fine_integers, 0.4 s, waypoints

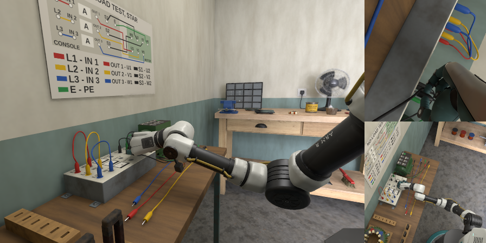R 634 -482 86, 62 -71 -32, 74 67 -4, 0, tips 17 36 106, 19 56 108, 7 45 62, -10 44 55, -22 42 51. Base. Camera 291 123 306, 25 -95 -17, -97 -25 -2
63370,-48240,8616,7615,17935,-6033,0,1705,3614,10599,1856,5585,10802,652,4492,6248,-998,4357,5545,-2169,4160,5060,0,0,0

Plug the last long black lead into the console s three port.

63326,-48461,8902,7944,18515,-5750,526,1905,3214,10699,1852,6017,10697,650,4572,6248,-1050,4330,5550,-2125,4156,5092,8,1,1
